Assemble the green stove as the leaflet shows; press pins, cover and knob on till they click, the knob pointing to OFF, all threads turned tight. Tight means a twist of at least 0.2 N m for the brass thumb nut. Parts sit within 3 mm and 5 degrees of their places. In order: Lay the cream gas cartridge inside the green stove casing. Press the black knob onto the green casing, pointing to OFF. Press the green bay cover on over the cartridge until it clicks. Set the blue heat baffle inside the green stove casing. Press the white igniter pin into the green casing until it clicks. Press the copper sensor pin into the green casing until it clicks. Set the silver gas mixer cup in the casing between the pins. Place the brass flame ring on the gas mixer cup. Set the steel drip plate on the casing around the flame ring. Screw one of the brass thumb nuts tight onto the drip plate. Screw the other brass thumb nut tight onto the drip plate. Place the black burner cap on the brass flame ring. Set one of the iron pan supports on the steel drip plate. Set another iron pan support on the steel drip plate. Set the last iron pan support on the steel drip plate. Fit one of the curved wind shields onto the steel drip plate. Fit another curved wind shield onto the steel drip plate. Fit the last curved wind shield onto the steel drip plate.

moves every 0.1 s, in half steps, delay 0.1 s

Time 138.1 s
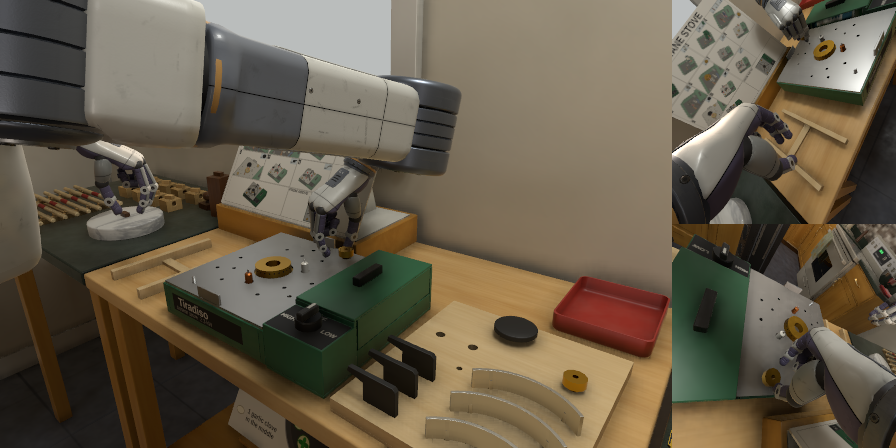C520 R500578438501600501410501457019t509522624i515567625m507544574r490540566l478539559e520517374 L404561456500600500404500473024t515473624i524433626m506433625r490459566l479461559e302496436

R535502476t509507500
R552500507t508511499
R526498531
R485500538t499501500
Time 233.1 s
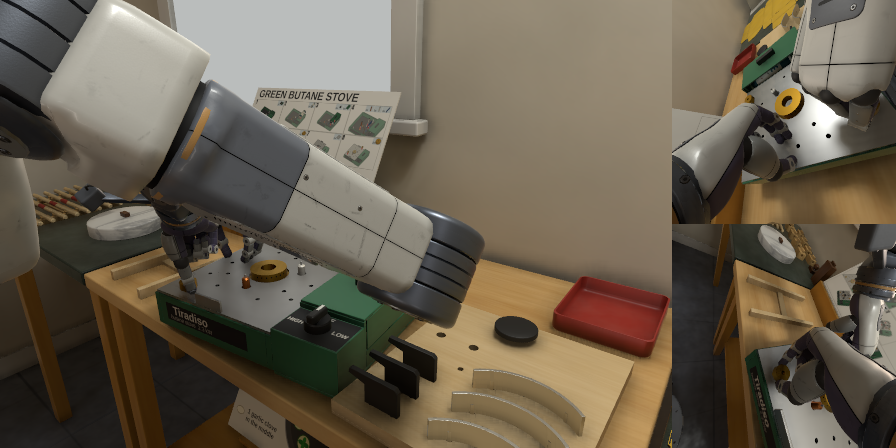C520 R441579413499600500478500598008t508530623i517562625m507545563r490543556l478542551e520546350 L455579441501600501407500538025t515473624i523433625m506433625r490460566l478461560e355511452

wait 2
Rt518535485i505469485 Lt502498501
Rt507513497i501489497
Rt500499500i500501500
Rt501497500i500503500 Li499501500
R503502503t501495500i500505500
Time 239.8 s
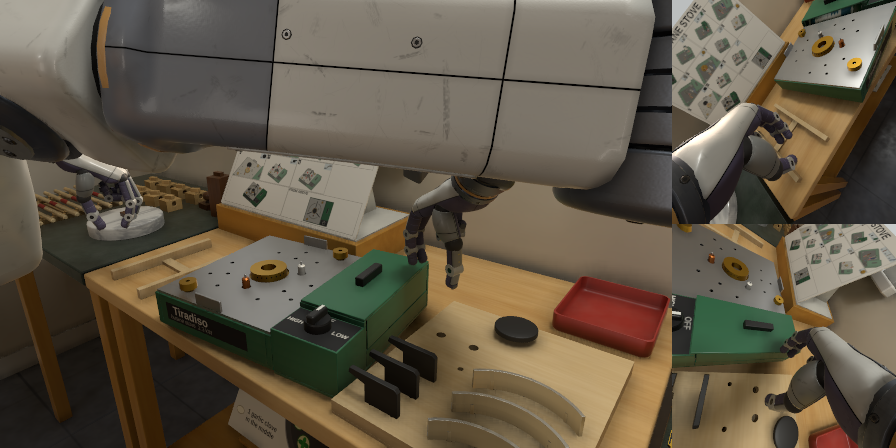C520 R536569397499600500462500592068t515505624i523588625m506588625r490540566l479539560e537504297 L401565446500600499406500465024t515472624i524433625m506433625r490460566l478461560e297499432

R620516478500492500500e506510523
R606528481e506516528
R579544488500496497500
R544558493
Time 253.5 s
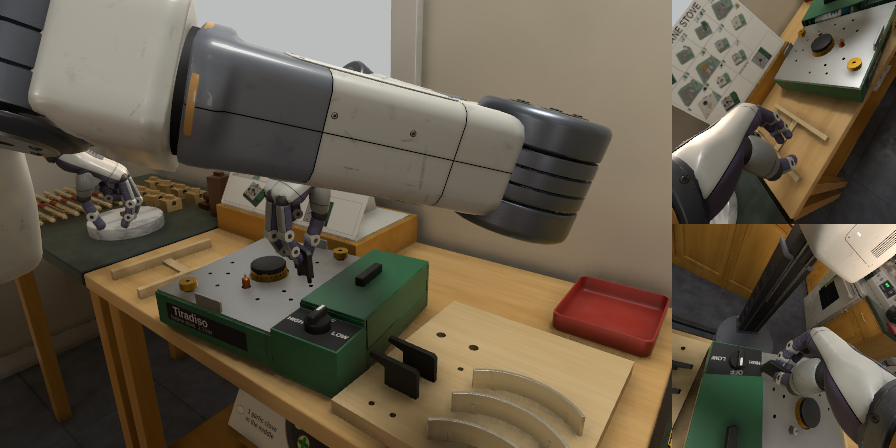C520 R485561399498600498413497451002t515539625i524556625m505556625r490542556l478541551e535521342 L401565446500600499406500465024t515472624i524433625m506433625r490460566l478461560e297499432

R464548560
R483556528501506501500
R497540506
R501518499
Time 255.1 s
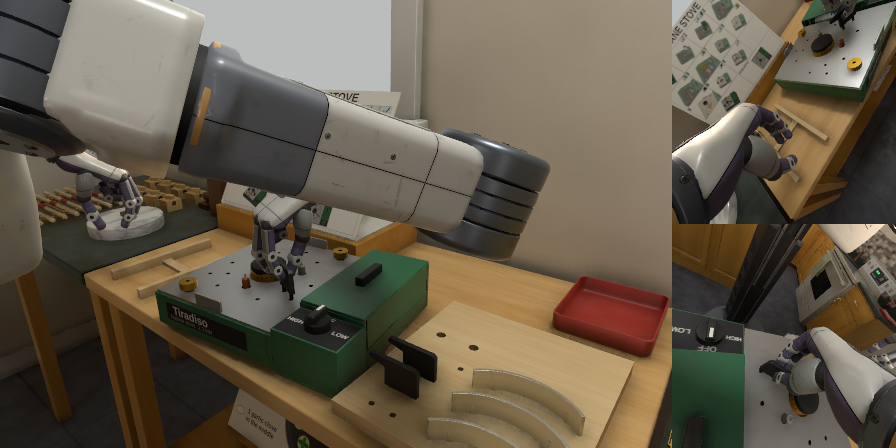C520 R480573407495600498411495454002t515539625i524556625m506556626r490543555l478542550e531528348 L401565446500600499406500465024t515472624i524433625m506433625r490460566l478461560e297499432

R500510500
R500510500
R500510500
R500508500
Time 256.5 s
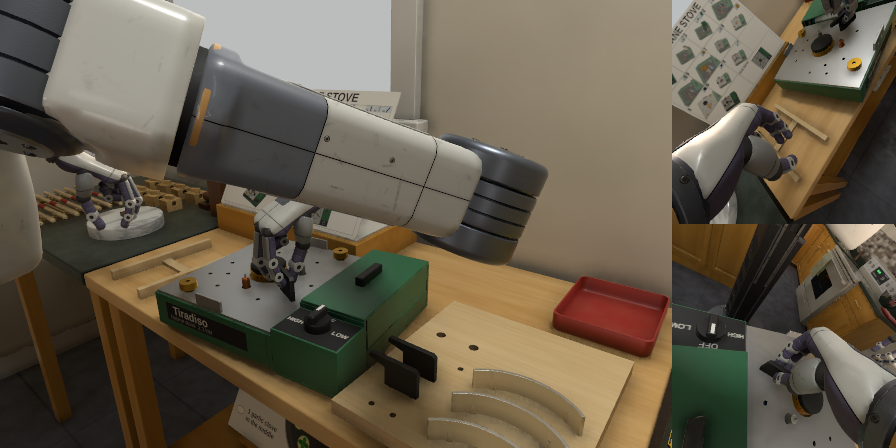C520 R480575407495600498411495454003t515538625i524557625m506556626r490543555l478542550e531529348 L400565446500600499406500465024t515472624i524433625m506433625r490460566l478461560e297499432

Rt500492499i500508500m500508500r500499502l500499501
Rt500491499i500508500m500507500l501497503
Rt500494499i500503500m500504499r500499505l500499504
Rt500498500r500499504l501499506
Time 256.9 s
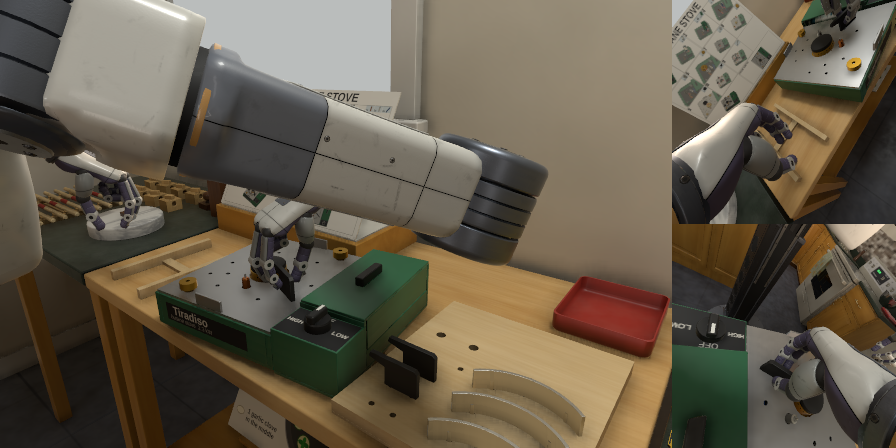C520 R480576407495600498411495454019t515530624i524565625m506564626r490542557l478540552e531529348 L400565446500600499406500465024t515472624i524433625m506433625r490460566l478461560e297499432

R500492500m500499500r500499507l501499505
R500476500t500501500l500500503
R506458494r500499504l500500502
R520448477500494500500l500500502
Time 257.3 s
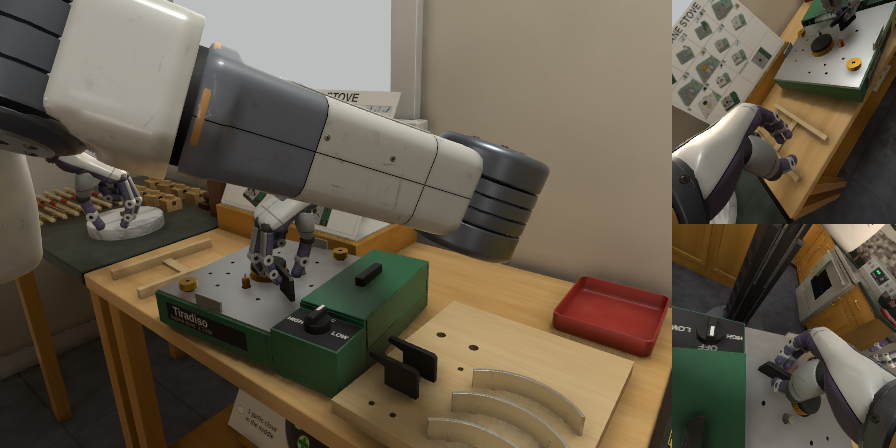C520 R480573407495600498411495454018t515530624i524563625m506563626r490540564l478540558e531528348 L400565446500600499406500465024t515472624i524433625m506433625r490460566l478461560e297499432

R539454454500488500500
R562474426501482499500
R578492409500478497500
R588500399500476497500
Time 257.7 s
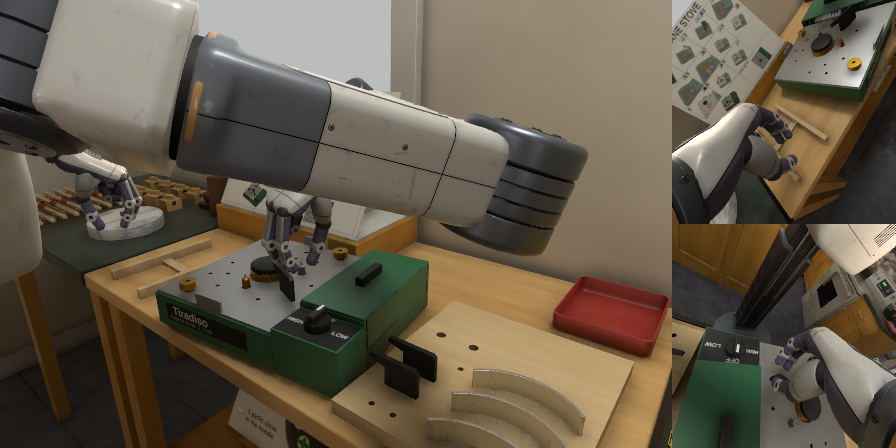C520 R489565397496600499416496446018t515530624i524563625m506563626r490540565l479539559e535524341 L400565446500600499406500465024t515472624i524433625m506433625r490460566l478461560e297499432

R587500400499476499500e520460405
R587500400499476499500
R584506403499476499500
R577524410500478497500
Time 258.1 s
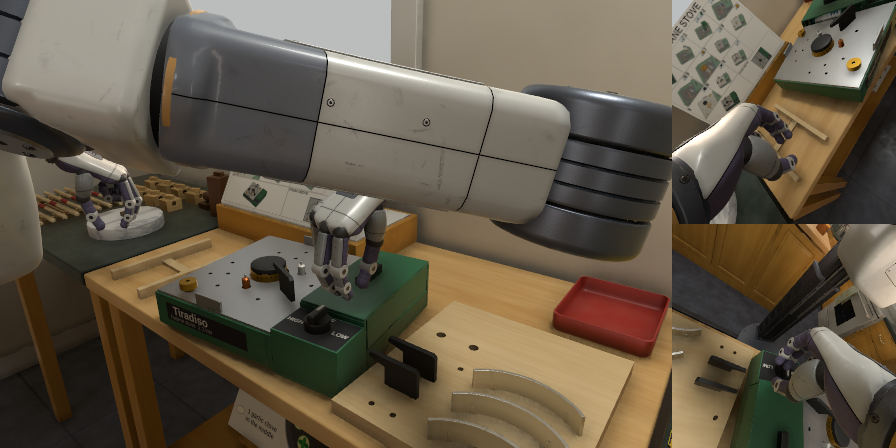C520 R507565377497600498426497433018t515530624i524563625m506563626r490540565l479539559e539517322 L400565446500600499406500465024t515472624i524433625m506433625r490460566l478461560e297499432

R560542430500482497500
R535556462499488499500
R514552486
R501532499
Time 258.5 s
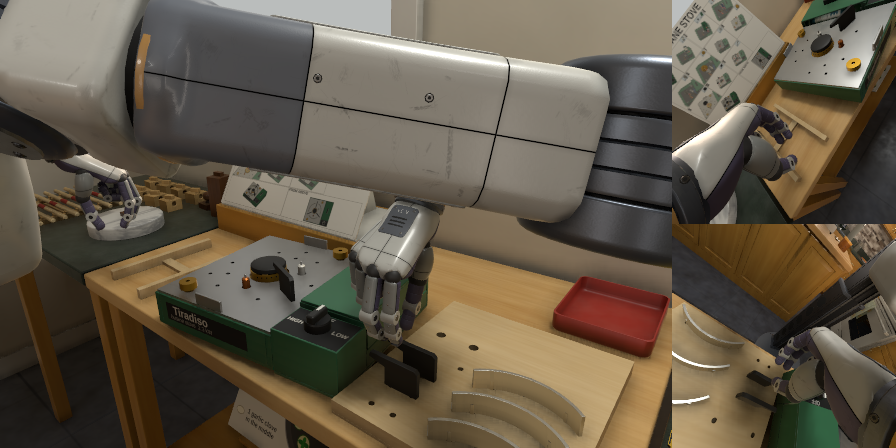C520 R517574366498600498433497426018t515530624i524563625m506563626r490540565l479539559e539513310 L400565446500600499406500465024t515472624i524433625m506433625r490460566l478461560e297499432

R500512500
hold
hold
R500522503t500499500i500501500m500501500
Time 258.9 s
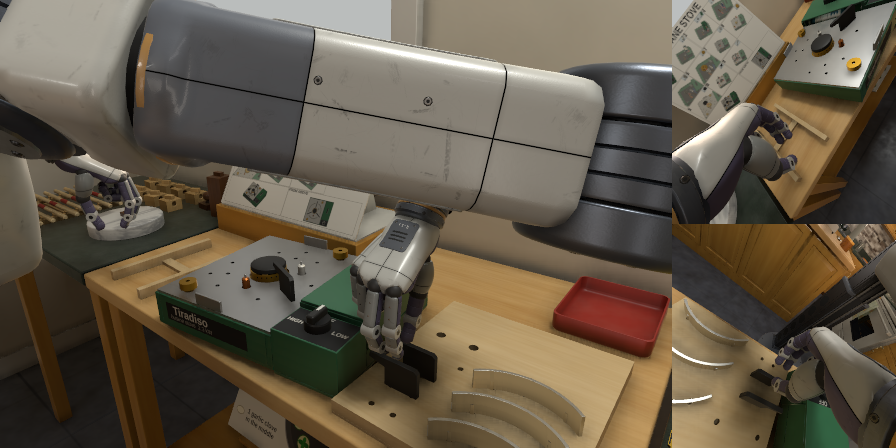C520 R517576365498600498433497426018t515530624i524563625m506563626r490540565l479539559e539514310 L400565446500600499406500465024t515472624i524433625m506433625r490460566l478461560e297499432

R499544504
R499554504
R500546503
R500528500
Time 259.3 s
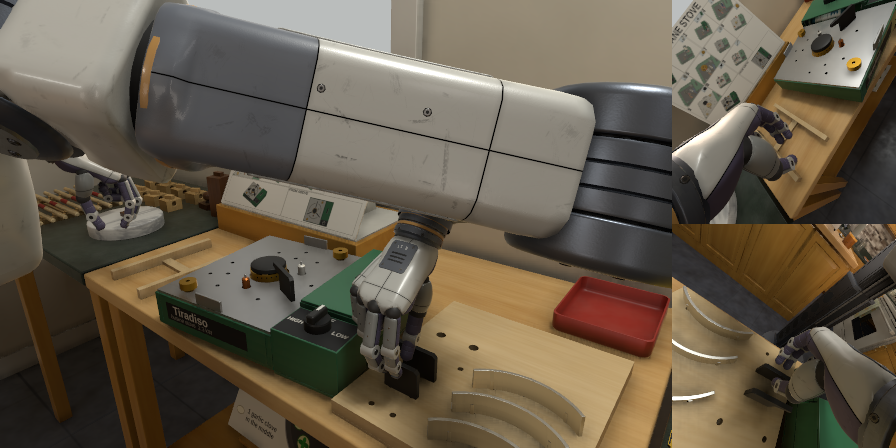C520 R517584366498600498433497426020t515529624i524564625m506564626r490540565l479539559e538516311 L400565446500600499406500465024t515472624i524433625m506433625r490460566l478461560e297499432

L500500500
hold
R500500500
hold
Rt500505500i500496500m500494500
hold
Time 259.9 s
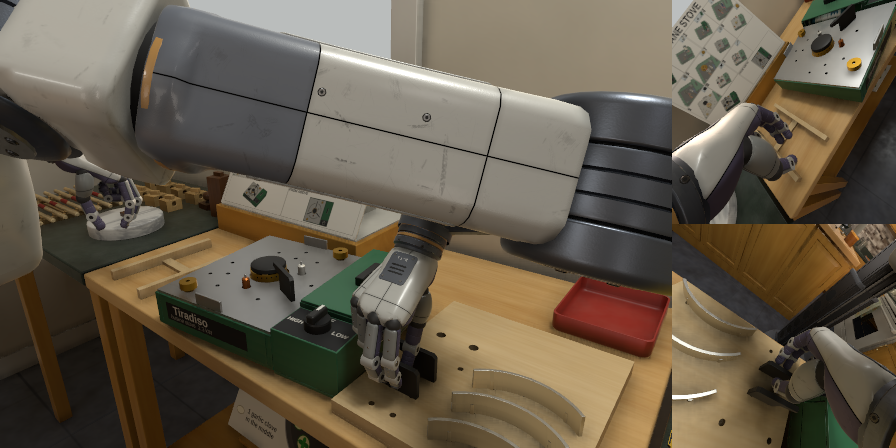C520 R517587366498600498433497426018t515530624i524564625m506563626r490540565l479539559e538518312 L400565446500600499406500465024t515472624i524433625m506433625r490460566l478461560e297499432

Ri500495500m500494499
Rt500504500i500495500m500494499
Rt500504500i500495500m500495500
Rt500504500i500495500m500496500
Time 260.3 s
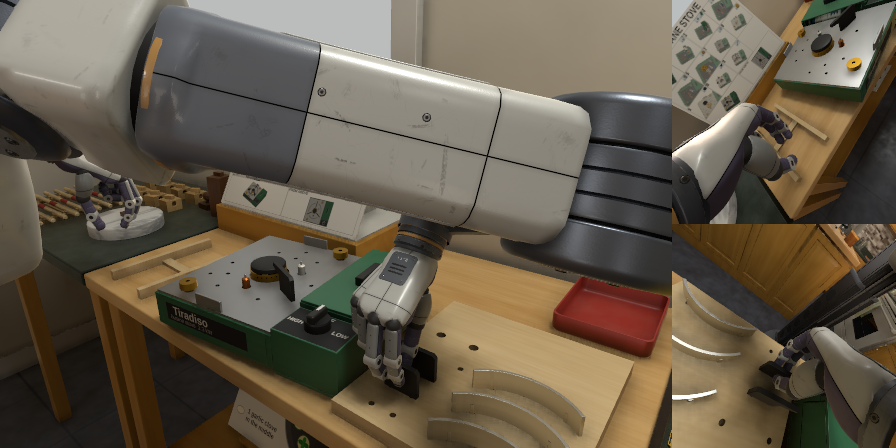C520 R517587366498600498433497426007t515535624i524558625m506556625r490540565l479539559e538518312 L400565446500600499406500465024t515472624i524433625m506433625r490460566l478461560e297499432

Rt500499500i500495500m500501500
Rt500499500i500495500
Rt501506498i499498499m500497498
Rt502516495i498496497m500492497r500501498l500500498
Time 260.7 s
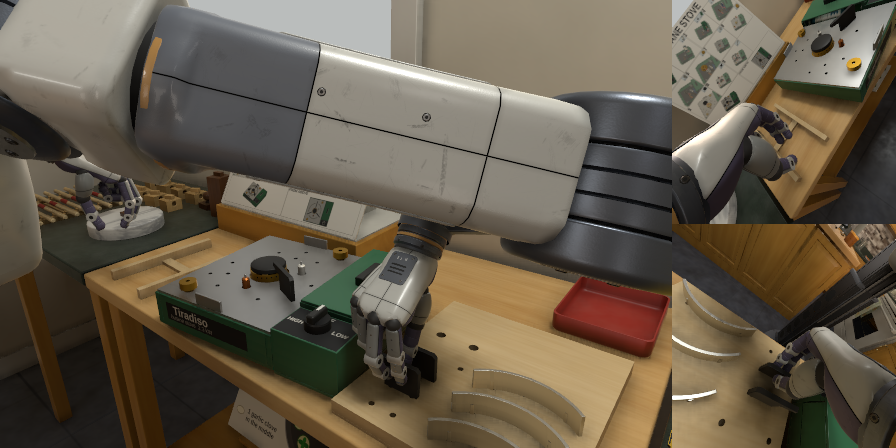C520 R517587366498600498433497426006t515534625i524554626m506556625r490540565l479539559e538518312 L400565446500600499406500465024t515472624i524433625m506433625r490460566l478461560e297499432

Rt502523492i498493496m499489496r500500497l501500497
Rt502521492i498491496
Rm499490495r500500497l501501497
Rt502519493r500500497
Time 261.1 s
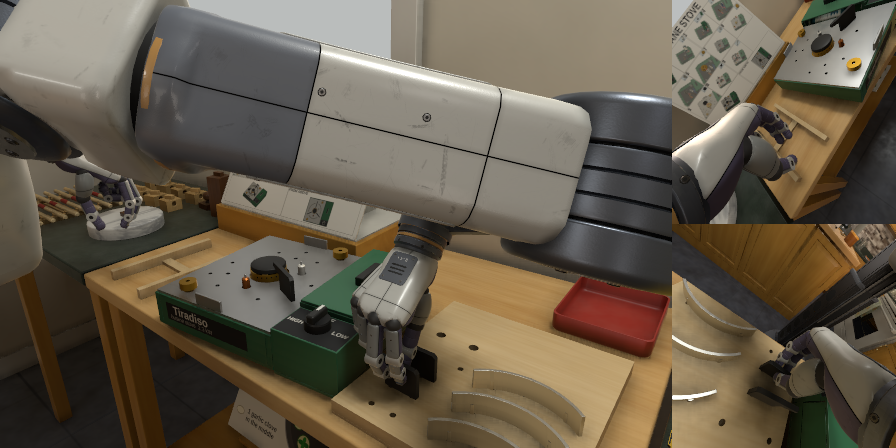C520 R517587366498600498433497426002t515538624i524555625m506554625r491540563l479539557e538518312 L400565446500600499406500465024t515472624i524433625m506433625r490460566l478461560e297499432

R500486500l500500498
R500458500r499500497l500500498
R500424500
R499396501500502500500r500501497l500501498
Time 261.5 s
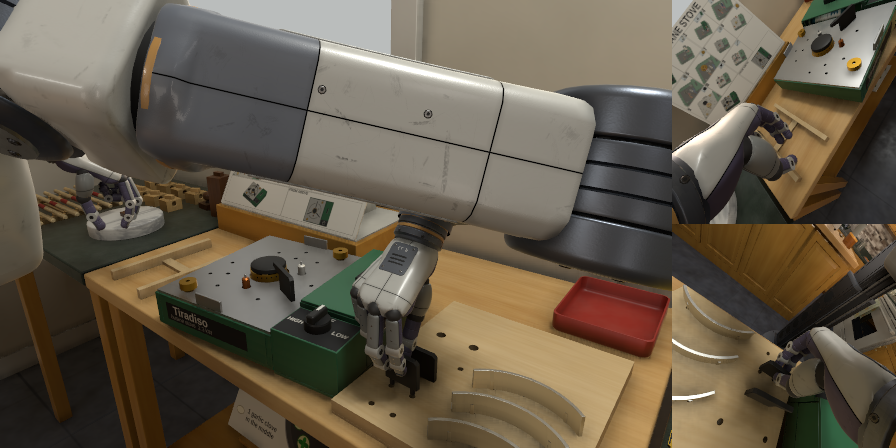C520 R517582366498600498433497426002t515538624i524555625m506554625r490540559l479540554e538517311 L401565446500600499406500465024t515472624i524433625m506433625r490460566l478461560e297499432

R483392514500516500500
R461404537500542500500e506474506
R438436560500566500500r499501499l500501498
R424468574500584500500
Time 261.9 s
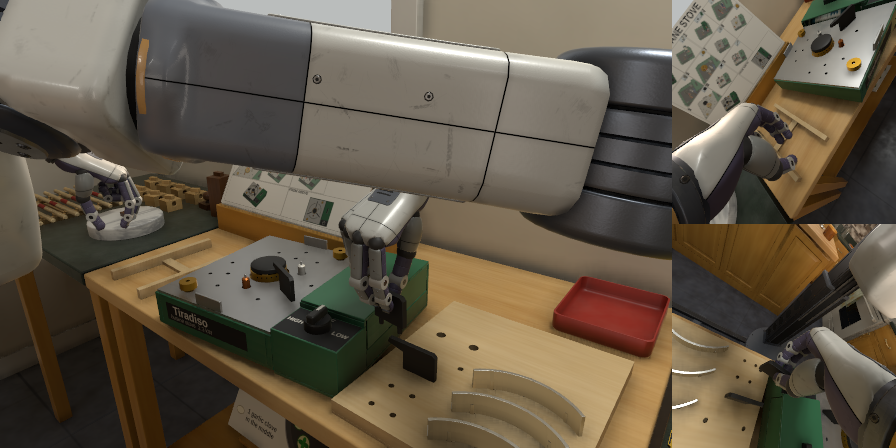C520 R511561372499600499417498444002t515538624i524555625m506554625r490541557l479541552e540511311 L400565446500600499406500465024t515472624i524433625m506433625r490460566l478461560e297499432

R416492580501592501500
R414500581501596501500t501519493r500502499
R413502583501596501500
R412500584501596501500
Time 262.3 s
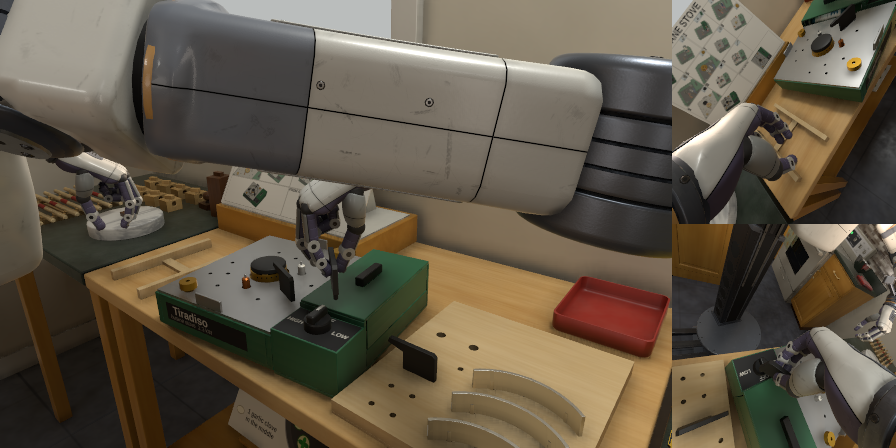C520 R496560386499600499400499495002t515538624i524555625m506554625r490542556l478542551e539512312 L400565446500600499406500465024t515472624i524433625m506433625r490460566l478461560e297499432

R414500581501594501500
R419502577501588501500
R421502574504584501500
R424500571504582501500
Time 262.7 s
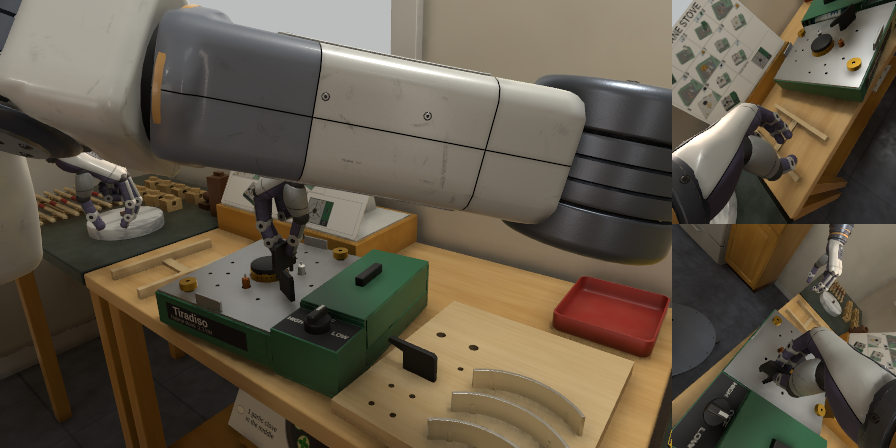C520 R480560401499600499415499553002t515538624i524555625m506554625r490543556l478542551e539515317 L400565446500600499406500465024t515472624i524433625m506433625r490460566l478461560e297499432

R424500571503580500500e482562578
R421500574503584500500e460592606
R414502581503592500500
R416510583503592500500
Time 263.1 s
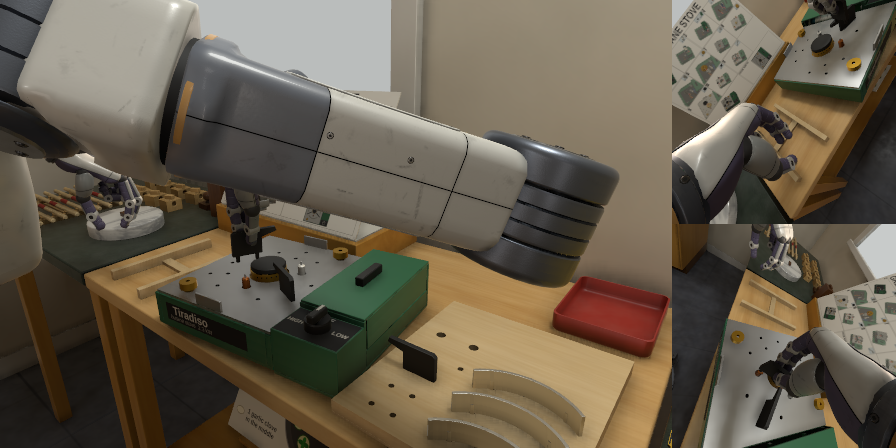C520 R465560414499600500456499590002t515538624i524555625m506554625r490543556l478542551e536526332 L400565446500600499406500465024t515472624i524433625m506433625r490460566l478461560e297499432

R419522577503588500500
R441540554503562500500
R466556529503534500500
R490546510501512499500
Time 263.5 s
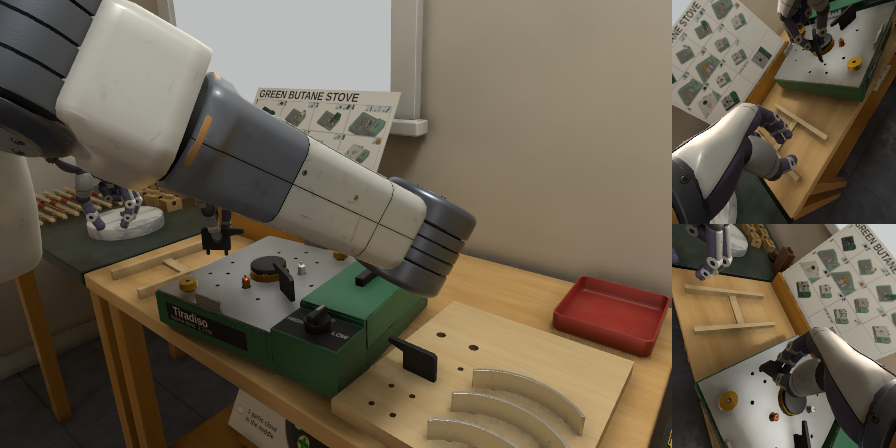C520 R451566427499600502504498600002t515538624i524555625m506554625r490543556l478542551e519541357 L400565446500600499406500465024t515472624i524433625m506433625r490460566l478461560e297499432

R499524501501504499500
hold
hold
hold
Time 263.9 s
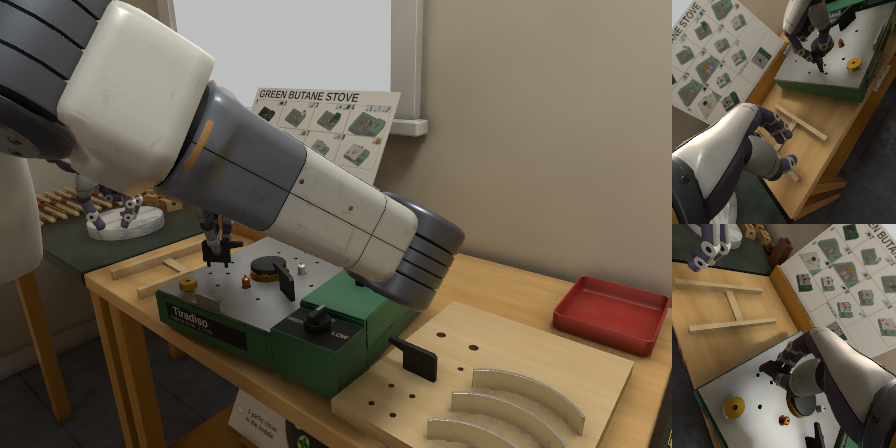C520 R451570428500600502508498600002t515538624i524555625m506554625r490543556l478542551e516545357 L400565446500600499406500465024t515472624i524433625m506433625r490460566l478461560e297499432

hold
R500502497500496497500
R501504496499494496500
R501506496497494494500
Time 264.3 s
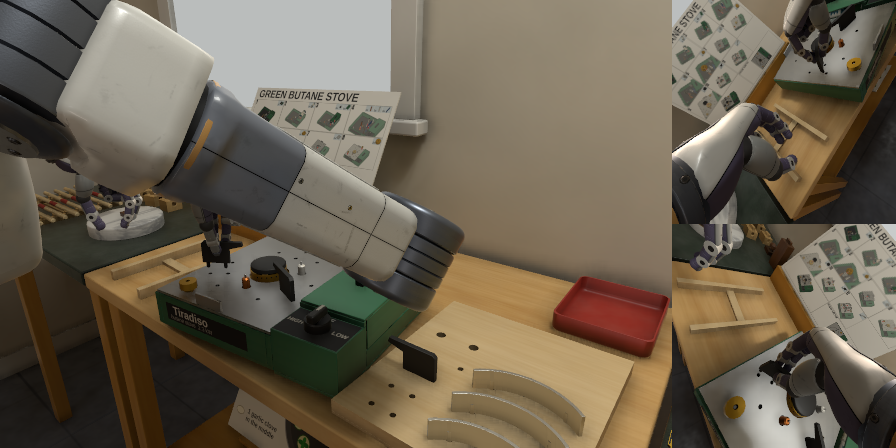C520 R451571427501600502505498600002t515538624i524555625m506554625r490543556l478542551e517545357 L400565446500600499406500465024t515472624i524433625m506433625r490460566l478461560e297499432

R500508497497494497500
R499508499t500518493i498491497m499489494
R499510499
R500510497
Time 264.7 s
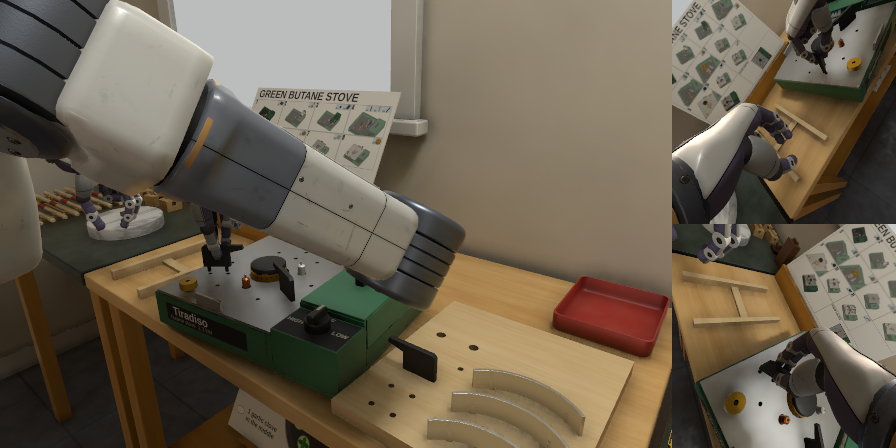C520 R451572427503600501503499600002t515538624i523555625m506554625r490543556l478542551e517545357 L400565446500600499406500465024t515472624i524433625m506433625r490460566l478461560e297499432

R501510499
R500510500
R500510500
R500510500
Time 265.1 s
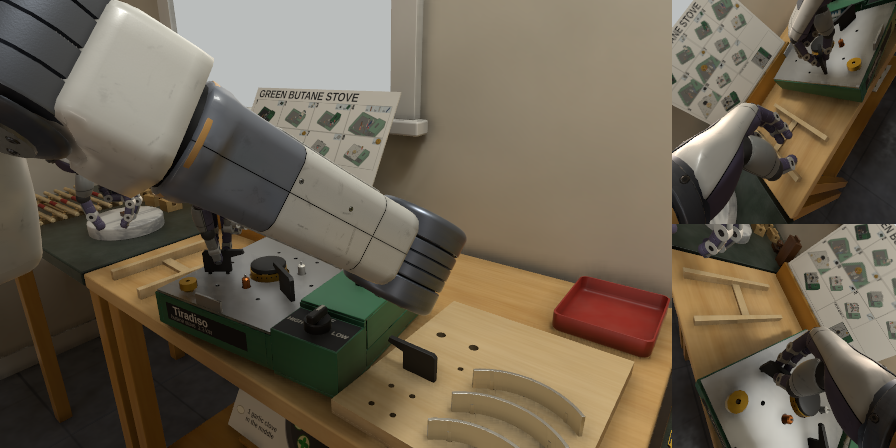C520 R451574427503600501503499600002t515538624i523555625m506554625r490543556l478542551e517546356 L400565446500600499406500465024t515472624i524433625m506433625r490460566l478461560e297499432

R500508500
hold
hold
R500504500t500511496i499495498m500493497
Rt500502500i500499500m500499500
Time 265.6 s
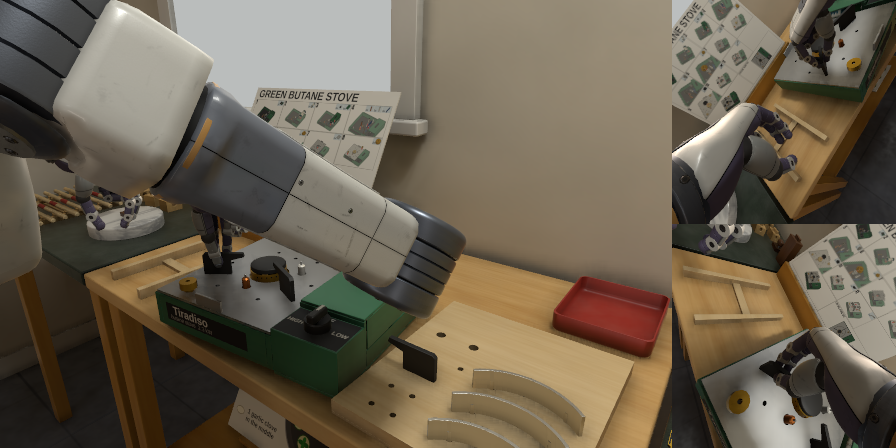C520 R451575427503600501503499600002t515537624i523555625m506554625r490543556l478542551e517546356 L400565446500600499406500465024t515472624i524433625m506433625r490460566l478461560e297499432

Rt500498500i500502500m500502500
Rt500497500i500504500m500504500
Rt500493500i500508500m500508500r500499501l500499501
Rt500493500i500508500m500508500r500499502
Rt500496500i500505500r500498506l500499504
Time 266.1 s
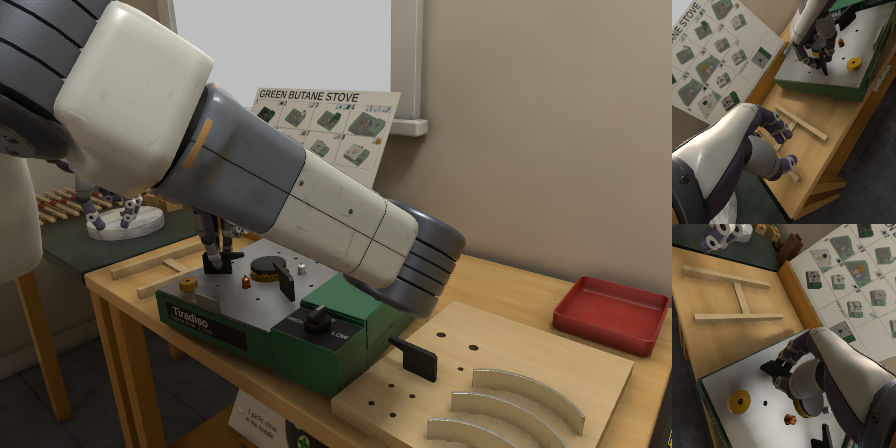C520 R451576427503600501503499600013t514532625i523560626m506560625r490542556l478541551e517546356 L400565446500600499406500465024t515472624i524433625m506433625r490460566l478461560e297499432

Rm500502500r500499504l501499503
R500490500t501501500l501499506
R500470500r500498503
R508452494500504500500r500498503l500499504
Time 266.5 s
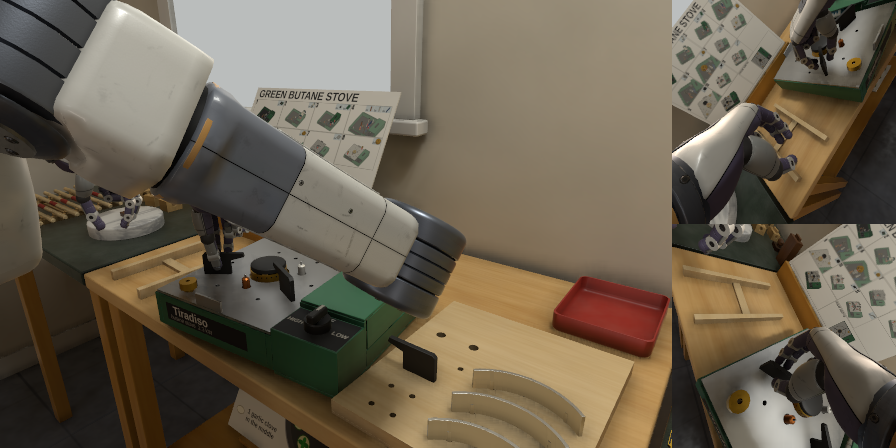C520 R451574427503600501503499600019t515530625i523564625m506563625r490541561l479540557e517546356 L400565446500600499406500465024t515472624i524433625m506433625r490460566l478461560e297499432

R532446476500510500500r500499503l500500502e525472491
R562456454500516500500r500500502
R590476431500524500500
R608492419500530500500r500501502l501500501
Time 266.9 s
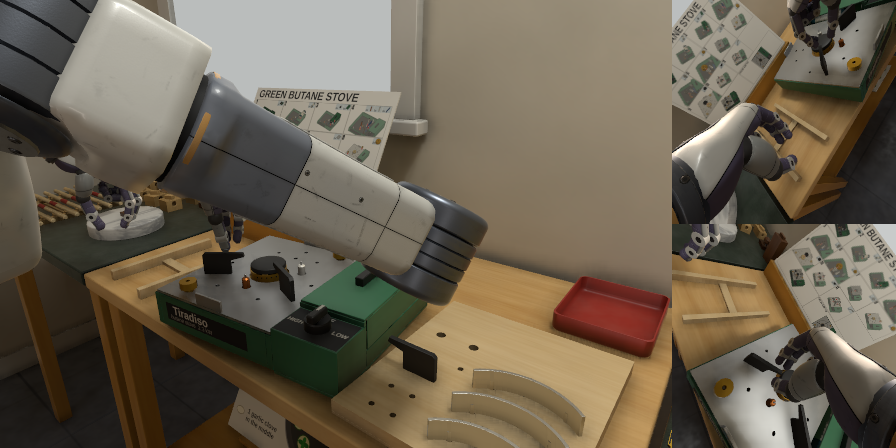C520 R459566421503600501510499599018t515530625i523564625m506563625r490539564l478539559e521542354 L400565446500600499406500465024t515472624i524433625m506433625r490460566l478461560e297499432

R615500411501532501500
R617500418501532501500e554438357
R621502431500532500500e546422362
R625500438500532500500
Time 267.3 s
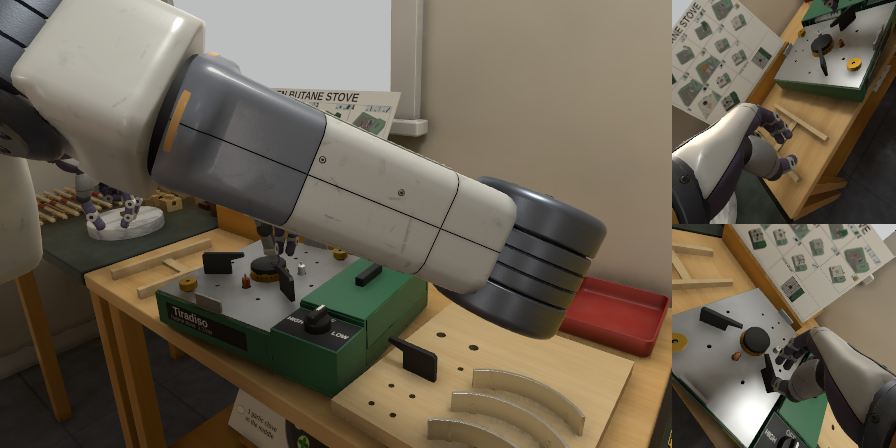C520 R482565405502600502532498595018t515530625i523564625m506563625r490540566l479539560e533534328 L400565446500600499406500465024t515472624i524433625m506433625r490460566l478461560e297499432

R631500432500532500500
R628500421501530501500
R622500410501532501500
R607504403500530500500
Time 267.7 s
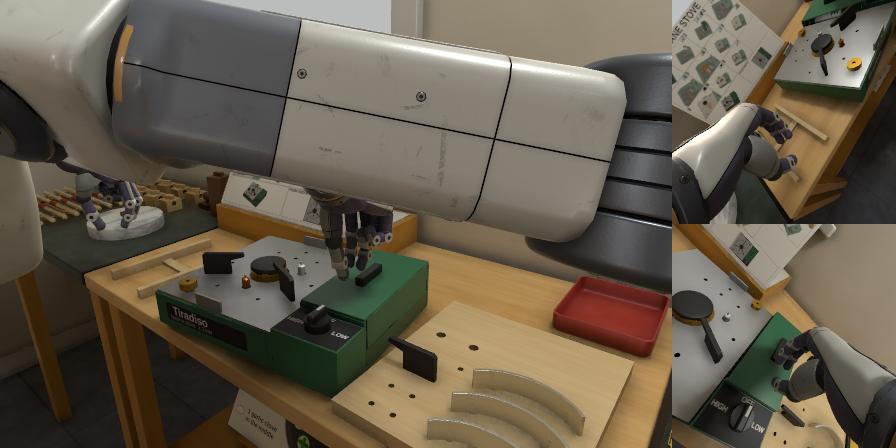C520 R507566392502600502551498586018t515530625i523564625m506563625r490540566l479539560e537513301 L401565446500600499406500465024t515472624i524433625m506433625r490460566l478461560e297499432

R587518403500528500500
R564538417500524500500
R539556449500516500500
R518556479
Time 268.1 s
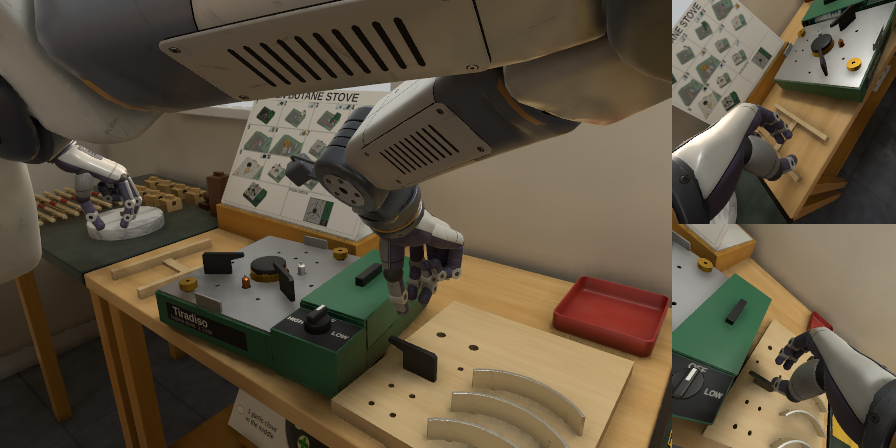C520 R523570374502600502566498575018t515530625i523564625m506563625r490540566l479539560e532487284 L400565446500600499406500465024t515472624i524433625m506433625r490460566l478461560e297499432

R504536496
hold
hold
R497500500
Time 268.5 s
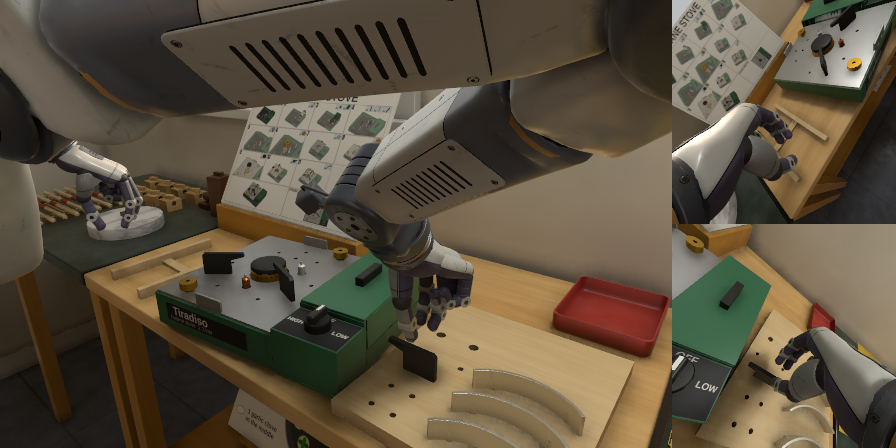C520 R524576373502600502567498574018t515530625i523564625m506563625r490540566l479539560e532488285 L401565446500600499406500465024t515472624i524433625m506433625r490460566l478461560e297499432

R500502500t500499500m500501500
R501520501
R501542501
R500554503
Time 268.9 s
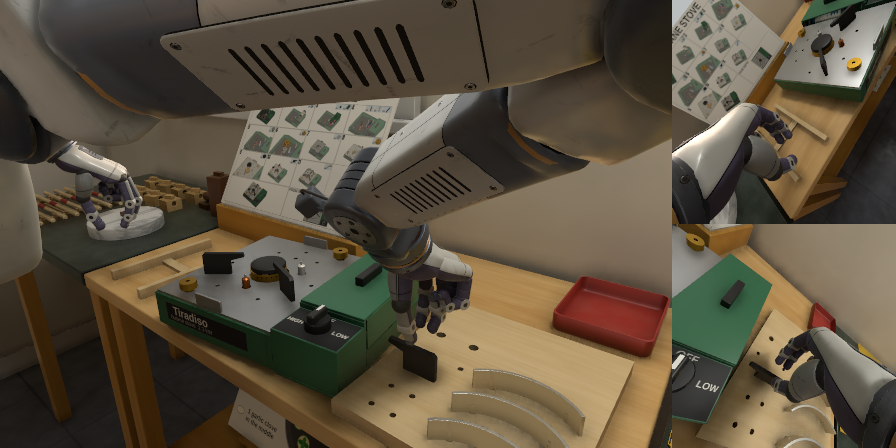C520 R524578373502600502567498575019t515529625i523564625m506564625r490540566l479539560e533489285 L400565446500600499406500465024t515472624i524433625m506433625r490460566l478461560e297499432

R500550503
R500534500
hold
R500502500
